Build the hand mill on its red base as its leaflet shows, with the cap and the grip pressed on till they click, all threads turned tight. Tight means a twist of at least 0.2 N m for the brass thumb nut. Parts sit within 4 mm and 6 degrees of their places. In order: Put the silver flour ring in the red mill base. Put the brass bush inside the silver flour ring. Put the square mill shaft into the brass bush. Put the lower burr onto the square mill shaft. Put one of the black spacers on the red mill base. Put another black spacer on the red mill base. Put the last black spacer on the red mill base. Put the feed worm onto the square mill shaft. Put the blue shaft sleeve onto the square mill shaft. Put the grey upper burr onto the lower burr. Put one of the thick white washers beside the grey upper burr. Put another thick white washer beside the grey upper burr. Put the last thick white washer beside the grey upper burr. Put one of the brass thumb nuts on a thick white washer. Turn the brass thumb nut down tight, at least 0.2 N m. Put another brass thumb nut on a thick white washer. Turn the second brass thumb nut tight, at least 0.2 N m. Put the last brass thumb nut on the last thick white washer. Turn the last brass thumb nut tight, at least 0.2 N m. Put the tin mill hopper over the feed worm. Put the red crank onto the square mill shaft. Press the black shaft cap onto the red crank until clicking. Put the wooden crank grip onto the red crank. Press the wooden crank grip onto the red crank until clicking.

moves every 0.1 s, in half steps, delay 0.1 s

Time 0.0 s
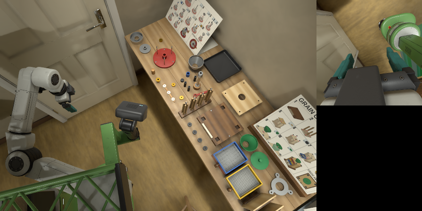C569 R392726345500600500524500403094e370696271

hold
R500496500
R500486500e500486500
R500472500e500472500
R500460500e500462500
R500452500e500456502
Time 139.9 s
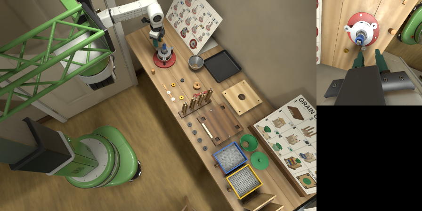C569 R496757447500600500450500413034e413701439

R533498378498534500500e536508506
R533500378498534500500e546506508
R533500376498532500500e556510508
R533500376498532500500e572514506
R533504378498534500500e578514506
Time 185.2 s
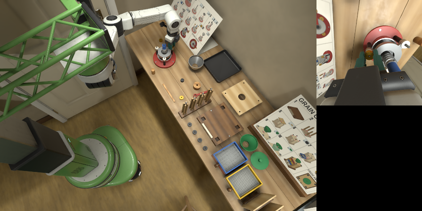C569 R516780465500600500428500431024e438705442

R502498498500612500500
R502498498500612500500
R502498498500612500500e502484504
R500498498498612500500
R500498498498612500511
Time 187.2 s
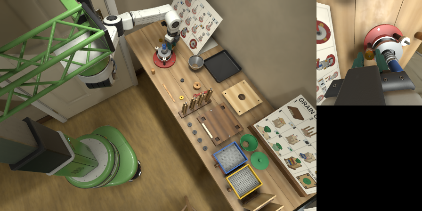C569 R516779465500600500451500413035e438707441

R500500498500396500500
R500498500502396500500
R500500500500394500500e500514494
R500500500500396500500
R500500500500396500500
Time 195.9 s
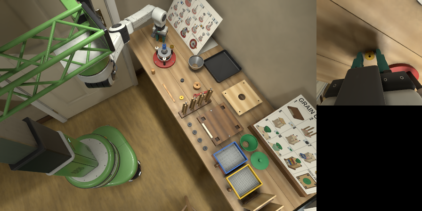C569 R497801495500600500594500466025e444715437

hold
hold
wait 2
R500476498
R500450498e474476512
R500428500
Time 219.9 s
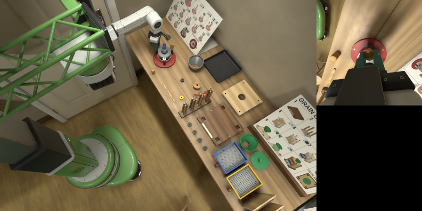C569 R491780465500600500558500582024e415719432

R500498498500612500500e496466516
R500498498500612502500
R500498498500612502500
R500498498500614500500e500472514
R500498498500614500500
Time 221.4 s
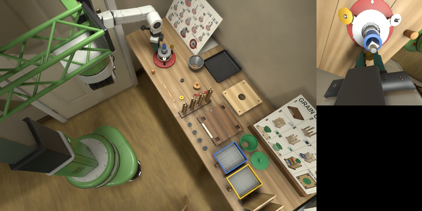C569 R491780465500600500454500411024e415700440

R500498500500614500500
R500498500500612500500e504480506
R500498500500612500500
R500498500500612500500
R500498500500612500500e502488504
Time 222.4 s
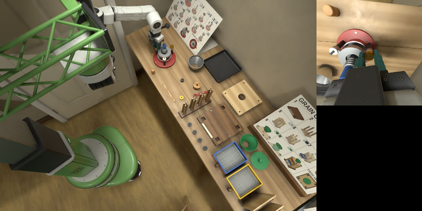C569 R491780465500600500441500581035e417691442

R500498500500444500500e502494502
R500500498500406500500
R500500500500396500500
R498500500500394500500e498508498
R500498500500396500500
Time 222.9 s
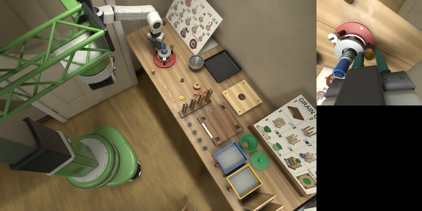C569 R491780465500600500402500519035e416692442

R502498498500396500500
R500500498500396500500e500510498
R498500500500396500500
R500500500500396500500
R500500500500394500500e500510498
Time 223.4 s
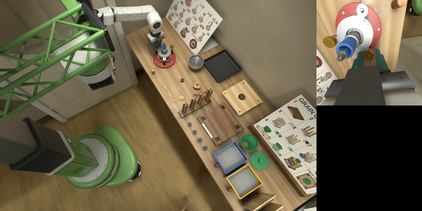C569 R491780464500600500436500423035e415695441

R500500500500394502500
R500498500500396500500
R500498500500396500500e496510496
R498500500500396500500
R500500500500396500500
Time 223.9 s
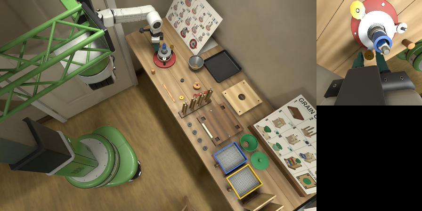C569 R491780465500600500517500401035e415698440

R500500498500396500500e496516494
R500498498500396500500
R500498500500396500500
R500500500500396500500e502516496
R500500500500396500500
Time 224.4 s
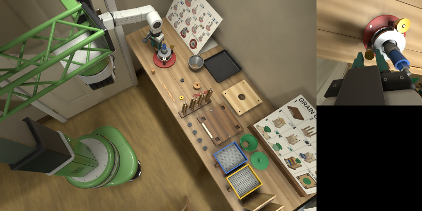C569 R491780464500600500591500458035e414703439

R500500500500394500500
R500500500500394500500e500520492
R500500500500396500500
R500498500500396500500e500516494
R500500498500402500479
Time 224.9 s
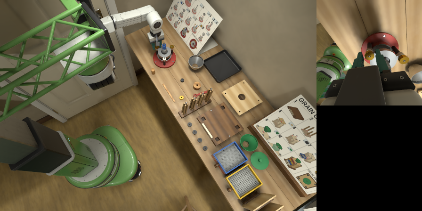C569 R491780465500600500586500551035e414708436

R500498500500436500500
R500500500500474500500
R500500500
hold
hold
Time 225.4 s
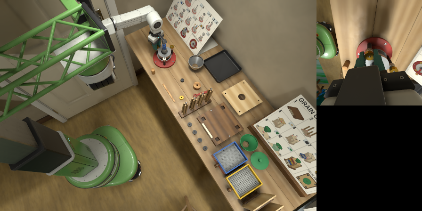C569 R491780465500600500568500574024e414711436

hold
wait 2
R500498498500544500500
R500498498500586500500e502478510
R500498498500604500500
R500498498500606500500
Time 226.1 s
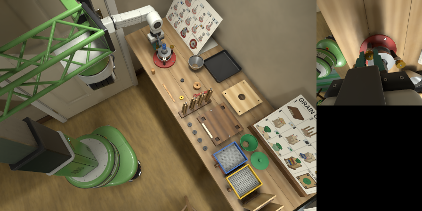C569 R491780465500600500597500523024e414707437

R500498498500606500500e502476510
R500498498500606500500
R500498498500608500500
R500498498500606500500e504478508
R500498498500606500500
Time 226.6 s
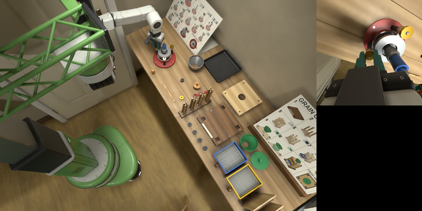C569 R491780465500600500580500439024e414702439

R500498498500606500500
R500498498500606500500e502482506
R498498498500606500500
R498498498500606500500
R498498498500606500500e504482506
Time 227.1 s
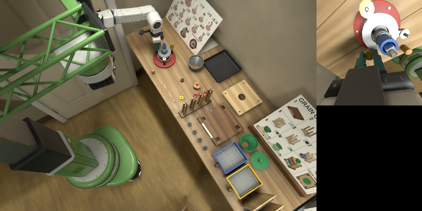C569 R491780465500600500485500401024e415698440

R500498498500606500500
R500498500500606500500
R500498500500606500500e502484504
R498498500500606500500
R498498500500606500500
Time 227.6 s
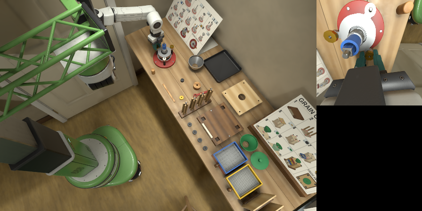C569 R491780465500600500414500449024e416694442

R500498500500606500500e504486504
R500498500500608500500
R500500500500500500500
hold
hold
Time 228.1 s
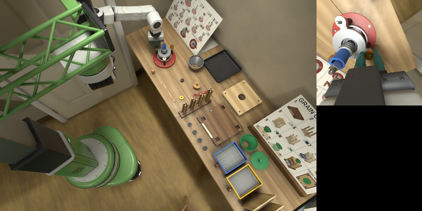C569 R491780465500600500401500485025e416694442

hold
hold
R500500500500500500515
hold
hold
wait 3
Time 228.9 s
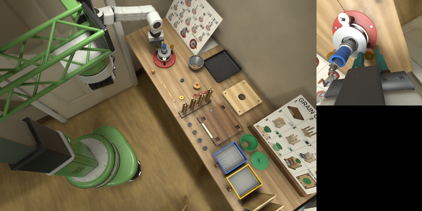C569 R491780465500600500401500485039e416694442

hold
hold
R500474500
R500446498e494462506
R500426498e484466502
R502418494e484484498
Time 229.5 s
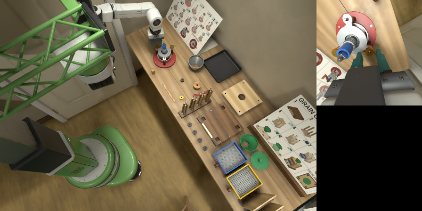C569 R491768464500600500401500485039e415689442

R508418480500496500500e488502496
R518426462500488500500e498496500
R532446434500468500500
R544464408500448502500
R553482392498442502500
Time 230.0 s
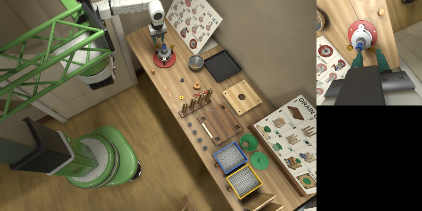C569 R497754451500600500407500463039e415687443

R555494388498444500500e552512510
R555500388500444500500e560514510
R553500388500444500500e568516508
R555500388500444500500e582514506
R555500388500444500500e590508504
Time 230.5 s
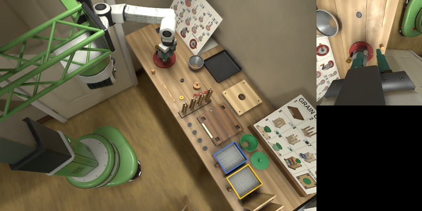C569 R512753421500600501437500422039e433691445

R555500388498446500500e600514497
R553500388498446500500e600522491
R553504388500442500500e604530483
R551512392500442500500e606534473
R542534410500452500500
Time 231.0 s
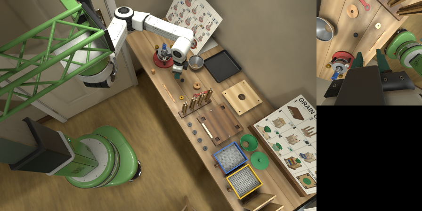C569 R527755389500600500488500401039e461697441

R532556432500466500500
R518574460500482500500
R508584480
R504586494
R502586498
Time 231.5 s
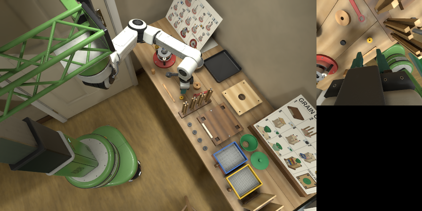C569 R531774381499600500500500400039e468710435

R500586500
R498584500
R498570500500500498500
R500550502
R500526500
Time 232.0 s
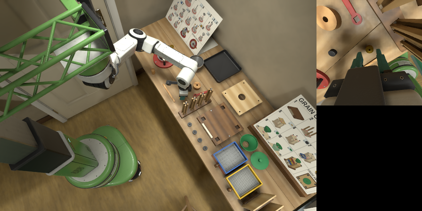C569 R531794381500600500500500400039e466720430

hold
hold
R500498500
R500500500
R500512500
R500522500
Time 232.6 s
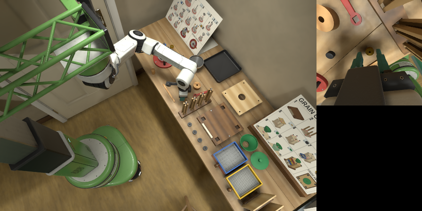C569 R531796381500600500500500400039e465721430

R498526500
R498522500
R500512498
R500504498
hold
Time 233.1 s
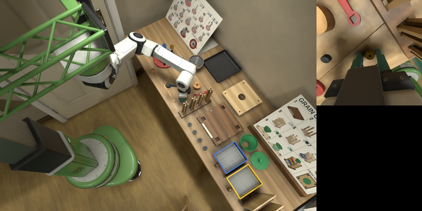C569 R531800381500600500500500400039e465724428

R500500500500500500461
hold
hold
hold
hold
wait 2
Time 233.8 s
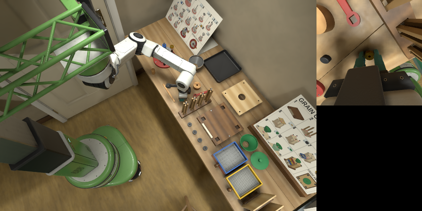C569 R531801381500600500500500400026e465724428

hold
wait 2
R500472500
R500444500
R500422502
R498412502e504460522
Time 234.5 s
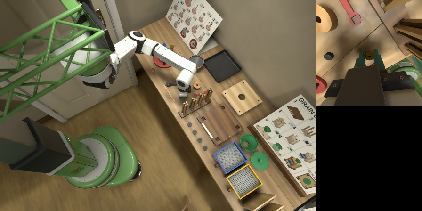C569 R531791381500600500500500400026e465720431

R494410512e500454524
R490416522498494502500e488458524
R482434538498462502500e468474522
R476452554500428500500
R470472570500406500500
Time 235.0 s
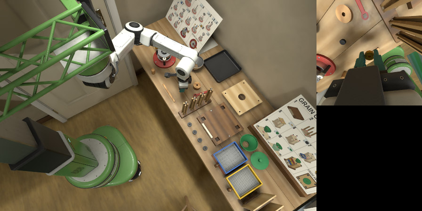C569 R528772388500600500518500402026e459712437

R464488584500394500500
R460498592500390500500e414522500
R457498594502392502500
R457500596502392502500
R457500596500390500500
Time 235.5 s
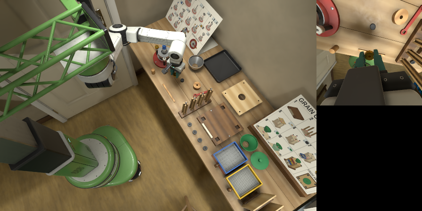C569 R518769411500600500592500460026e437718436

R457500596500390500500e438522484
R457500594500392500500e448510488
R458500592502394500500e454492498
R462502588502400500500e462494496
R472514564500428500500e476506492
